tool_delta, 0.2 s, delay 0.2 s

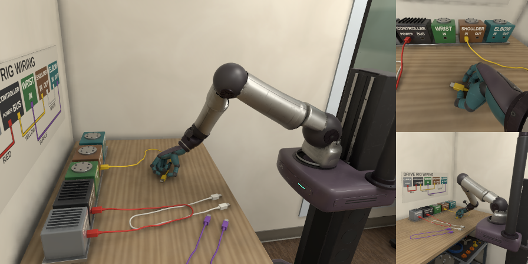R -96 552 889, -10 84 -54, -98 0 18, 14, tips 17 26 107, 17 68 108, 6 44 74, -10 40 66, -21 39 60. Base. Camera 1380, 3 37 93, 100 -7 0

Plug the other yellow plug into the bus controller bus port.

R499500507500500500499t501502500i500497500m500500500l500500500 B500500500
